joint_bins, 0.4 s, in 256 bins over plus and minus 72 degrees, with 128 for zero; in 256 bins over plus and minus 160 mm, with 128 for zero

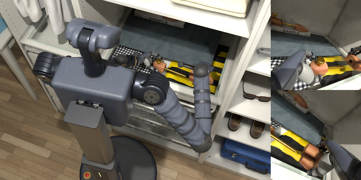R joints -23 42 22 131 35 -76 24, 389 -393 1017, 1 1 -100, 99 -17 0, 73, tips 15 1 125, 21 90 125, 4 90 125, -12 89 121, -28 87 109. L joints 11 6 -49 102 18 -41 63, 427 -170 983, -10 -82 -56, -99 12 0, 46, tips 15 -16 124, 24 -76 125, 6 -78 125, -10 -43 56, -22 -42 51. Torso joints 844. Base. Camera -547 -357 2424, 48 16 -86, 26 -97 -4

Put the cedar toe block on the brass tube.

126 124 123 122 122 137 125 156 128 128 128 128 128 128 128 128 128 128 128 128 128 128 128 128 128 128 129 128 128 128 83 128 128 128 128 128 128 128 128 128 128 128 128 128 128 128 128 128 128 128
